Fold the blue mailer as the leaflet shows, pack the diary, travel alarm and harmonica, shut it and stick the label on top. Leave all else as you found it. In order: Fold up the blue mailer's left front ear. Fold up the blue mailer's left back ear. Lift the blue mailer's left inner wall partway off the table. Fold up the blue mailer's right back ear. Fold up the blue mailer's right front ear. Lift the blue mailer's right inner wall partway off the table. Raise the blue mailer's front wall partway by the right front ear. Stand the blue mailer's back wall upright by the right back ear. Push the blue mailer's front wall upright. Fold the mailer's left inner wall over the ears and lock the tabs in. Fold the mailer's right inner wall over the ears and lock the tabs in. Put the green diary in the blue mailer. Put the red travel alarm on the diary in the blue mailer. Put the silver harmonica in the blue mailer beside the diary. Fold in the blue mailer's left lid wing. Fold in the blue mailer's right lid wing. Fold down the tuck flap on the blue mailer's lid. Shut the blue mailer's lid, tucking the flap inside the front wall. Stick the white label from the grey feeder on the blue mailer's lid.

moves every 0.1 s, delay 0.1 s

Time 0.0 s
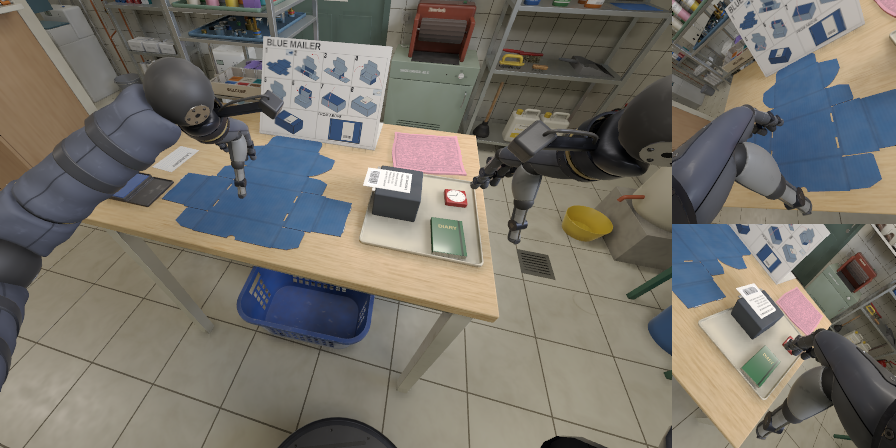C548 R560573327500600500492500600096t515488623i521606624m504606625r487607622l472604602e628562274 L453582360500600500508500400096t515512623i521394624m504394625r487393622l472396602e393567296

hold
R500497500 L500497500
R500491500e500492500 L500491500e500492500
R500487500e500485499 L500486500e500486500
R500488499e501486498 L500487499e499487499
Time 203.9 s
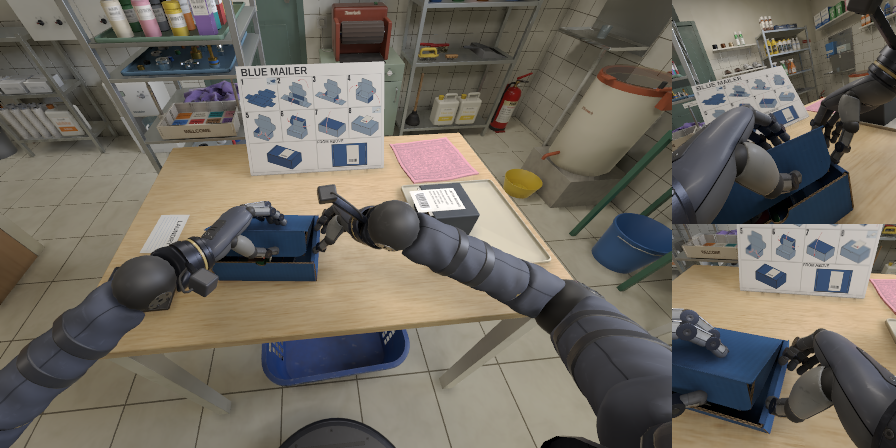C548 R489611343442582501508505600045t515517625i521577626m504577625r487577622l473579609e588601297 L468602336559572537482556419041t515481625i521425625m505424625r487424622l472423609e379605247

L497513496508501498500m500502500
L497513496505500499500
L494509492497495503500m499503500
L491503488488491508500t497497499r500503500
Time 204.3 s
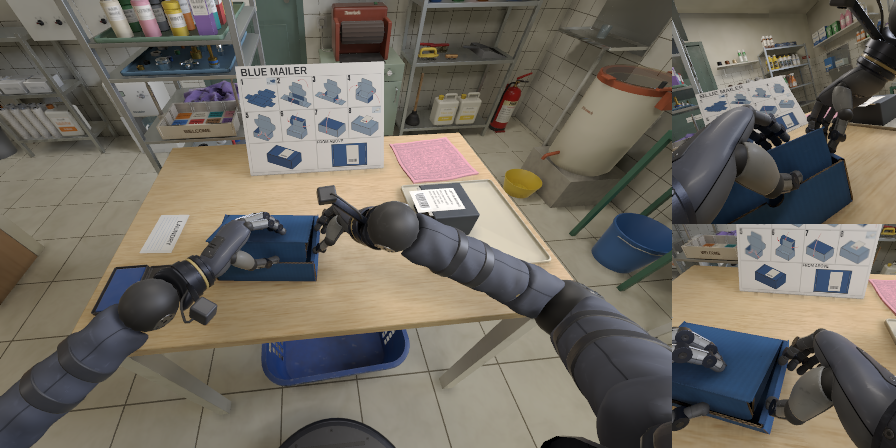C548 R489611343442582501508504600045t515516624i521576625m504577625r487577622l473579609e588601297 L467607333560567543483563424042t516482625i521425625m505423626r488423621l472423609e380607239

L493502489481489513500m499504500
L497503493478489517500t500501500r499503500
R500500499499502500500 L501507497476491521500t502502500r499503500
R502492497499503500500t498500501 L503510500475494523500m500503499r499502500
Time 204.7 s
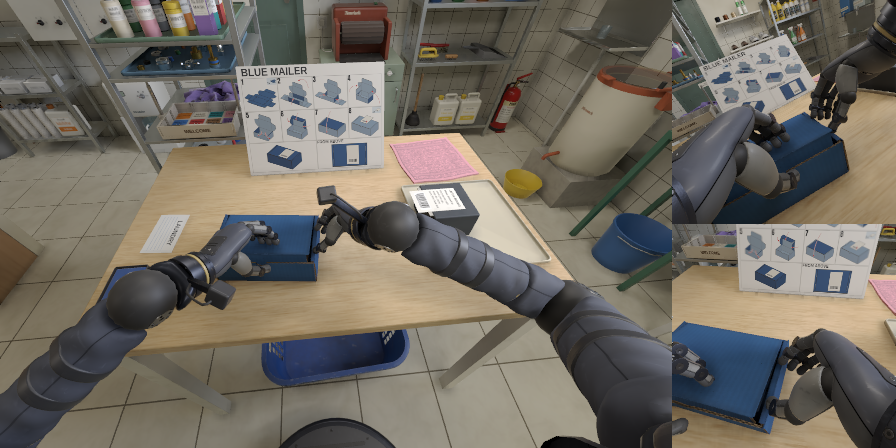C548 R489611343442582501508504600045t515517624i521577625m504577625r487577622l473579609e588601297 L465608329539587529486537408039t514479624i521425625m504425626r488425621l472423609e383610244

R510480497t500500501 L502510500482497517500r500499500
R521472498t501500500 L500509498492499508500
R528470498i500499500 L499507497
R529472498t501500500 Lm500501500
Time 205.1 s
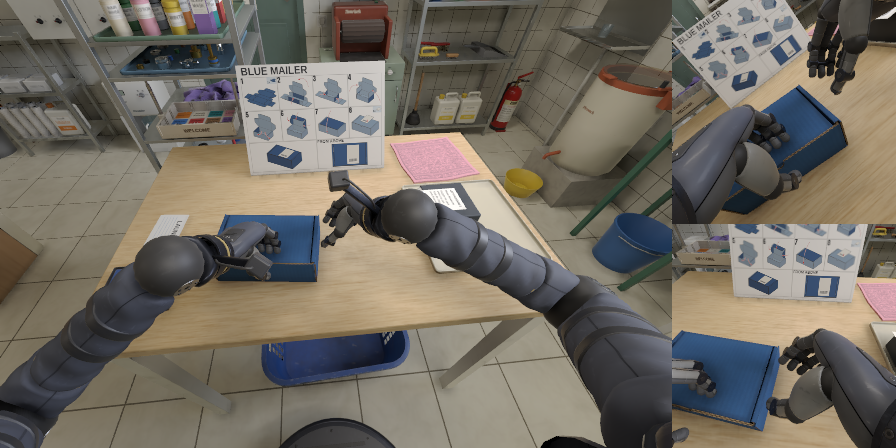C548 R495603341442582502511505599046t514517625i521578626m504577625r487577622l473579609e590598297 L465612327520597512484515402040t515481624i521425625m504426625r487425621l472423609e390609262

R519483500 Lm500502500
R507494502
R500500501
hold
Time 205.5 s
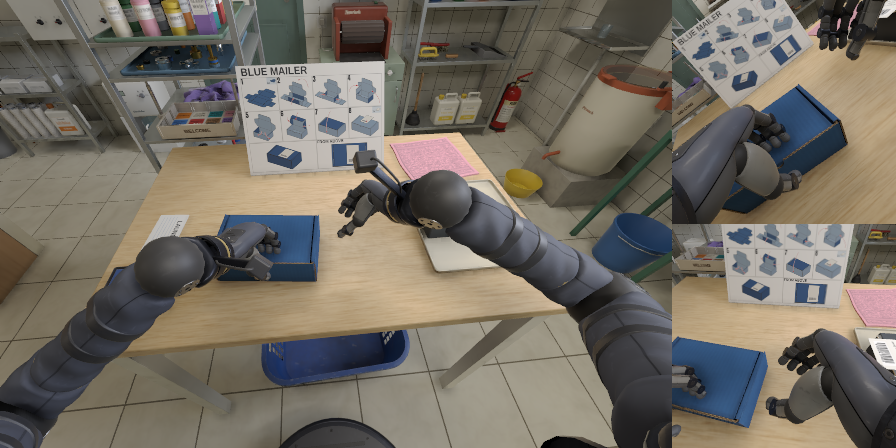C548 R502596341442582502511505599045t515516625i521577626m504577625r487577622l473579609e597593296 L465612327519597512484515402041t515481624i521425625m504425624r488425621l472423609e390609262

Lm500502501
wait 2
R500501499
Lm500502501
R500500500
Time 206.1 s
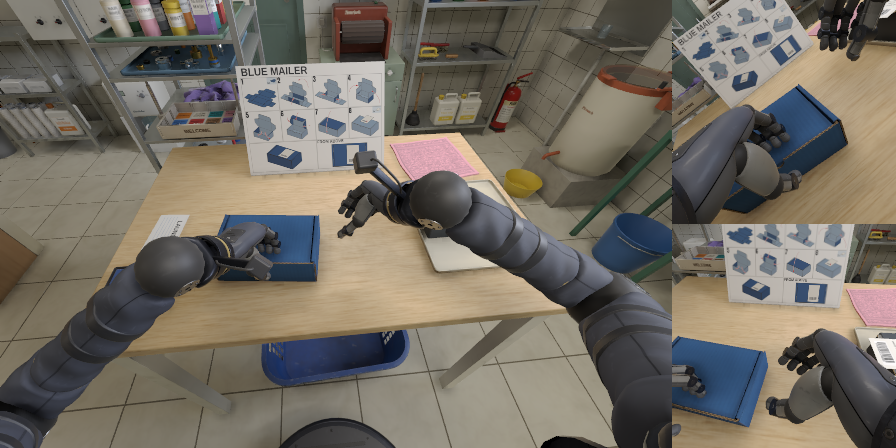C548 R502597341442582502511505599045t515516625i521577626m504577625r487577622l473579609e597593296 L465612327519597512484516402041t515481624i521425625m504425625r488425621l472423609e390609262

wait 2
Ri500501500
Rt500494501i501508501m500504501r500495498l500499500
Rt500484501i502518501m501513501r501481489l502486498
Rt500476499i502521500m502523501r502464466l505467485
Rt501478497i502518498m502524499r502470455l506462464
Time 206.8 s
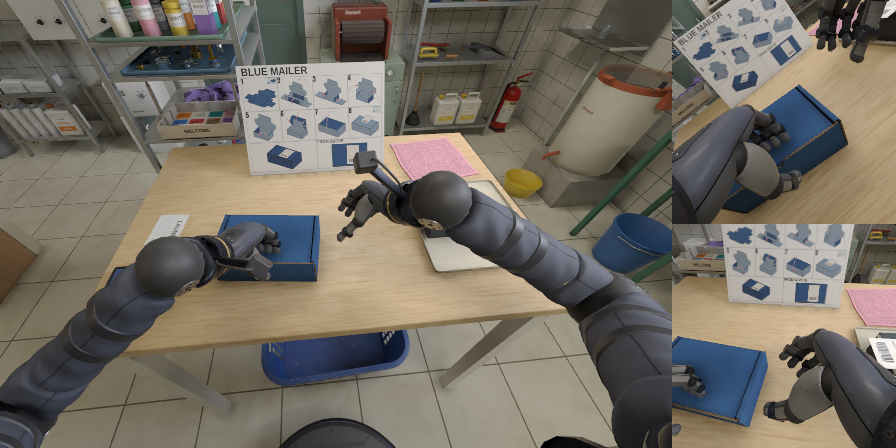C548 R502597341442582502511505599066t514506626i522590627m504585626r488564615l474571608e597593296 L465612327519597513484516402041t515481624i521425625m504425625r488425621l472423609e390609263

Ri501511498m502517499r502485459l503476458
Ri501507498r501497478l501492468
Rl500499488
Rt500499500r500500498l501500498
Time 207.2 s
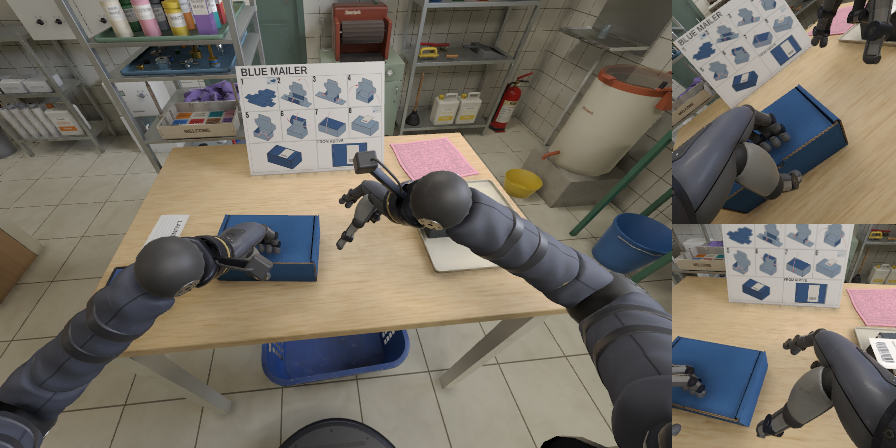C548 R502597341442582502511505599096t515489623i524605625m507606626r490540568l478538563e597593296 L465612327519597513484516402041t515481624i521425625m504425625r488425621l472423609e390609263

Rr500500498l501500498
Lm499501501
R504500502501502498500t500514502i500493501m500492500r500500499l500501497 L500498500
R511498505504504495500t500517502i500488501m500488500 L500484500
R517497509507506492500t500515501i500491500e506491501 L499473502499501500500m500501500
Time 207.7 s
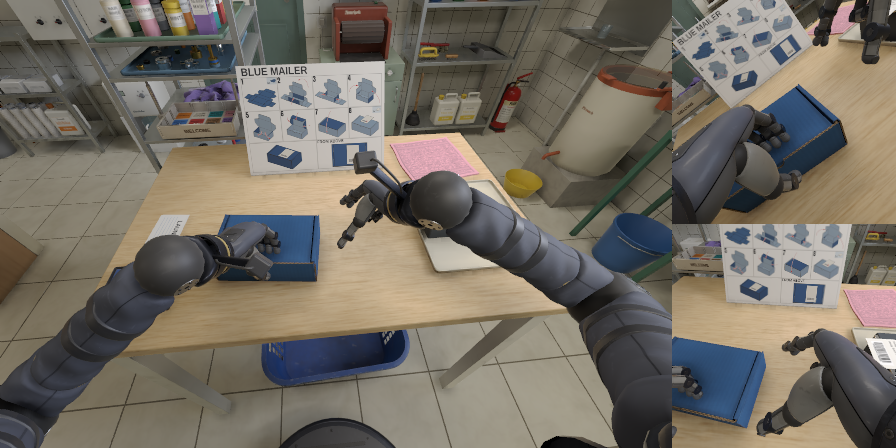C548 R503596341444583504513503599091t515495624i524598627m507602626r490540566l479539560e597593296 L465611327519597511484515402040t515481624i521425625m503426626r488425621l472423609e391609263

R522497510509508490500t500510499i500496498m500489499e508490501 L497473503500504501500m501499499
R525497511510509489500t500510500i500495499m500489500e507491500 L491479508499510503500
R526497512511509488500t500514500i500490500m500488500e507493499 L482484516498520506500
R526496514512510488500t500513500i500489500m500488500e506493499 L473487524498530508500
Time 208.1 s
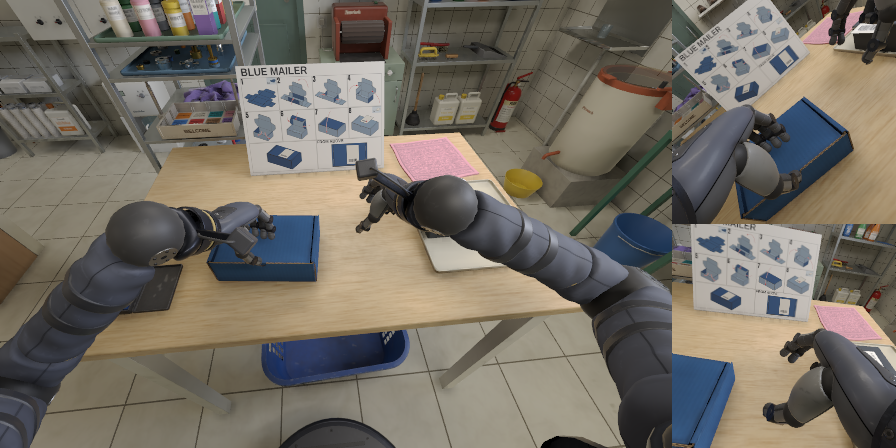C548 R513595347458588522523487596063t515510624i524589626m507587625r490540566l479539560e600590296 L462601330517598508473513404041t515481624i521425625m504425625r488425621l472423609e390604270

R526497514512510487500t500510500i500490500m500488500 L467488529498537510500
R526497513512510486500t500509500i500489500m500488500 L464488532498540510500
R525498512512511486500t500507500i500488500m500488500 L465490532498542510500e502475525
R523498511513511487500t500502500i500492500m500495500 L468491529498540510500e509478529
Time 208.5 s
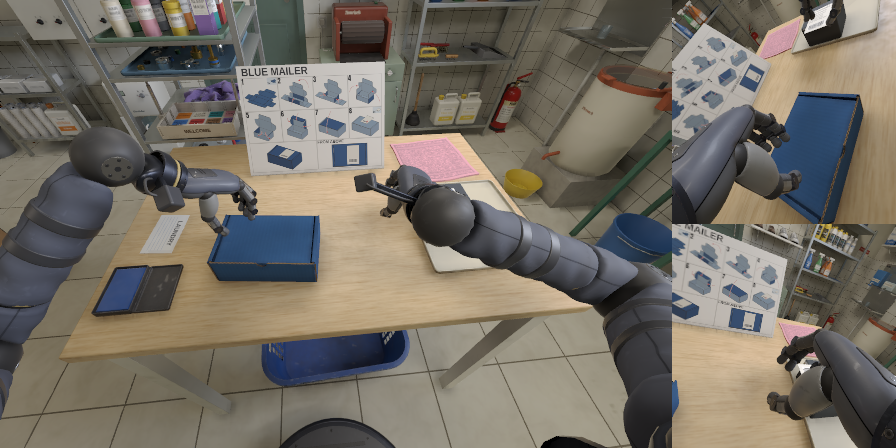C548 R526594353480588542532465588035t515524625i524575626m507572626r490540566l479539560e602587296 L448596342504600499426502432041t515481624i521425625m504425625r488425621l472423609e383591275

R519499510513510487500t500502500i500494500m500496500 L472493524499534509500
R515501508513510487500t500505499i500497499m500497499l500500499 L480495517499524506500
R510503505512511487500t500502500i500497500m500498500l500500499 L490497508500512503500
R507509503512511486500i500499500l501500500
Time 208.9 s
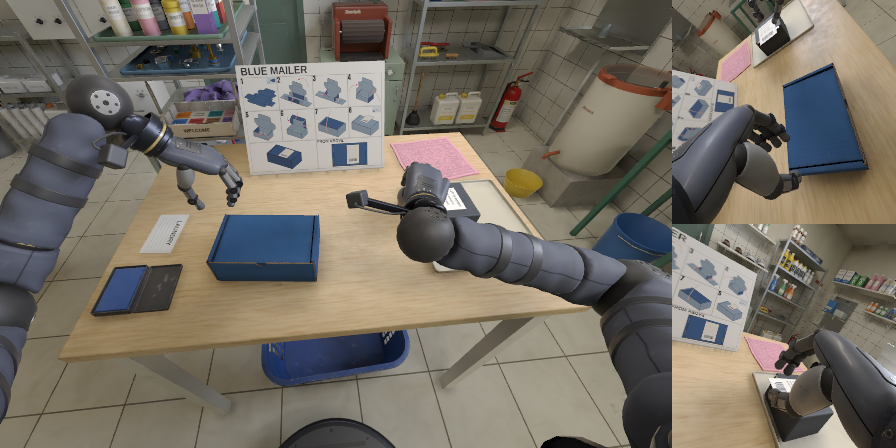C548 R534593357505580560536443574023t515528624i524567625m507566625r490540566l479539559e601587297 L437593351493600497405492470041t515481624i521425625m504425625r488425621l472423609e387582286

R506517502513512485500
R505524502514512485500e482520499
R503528503514511486500e480529492
R503528502513510487500e480531488
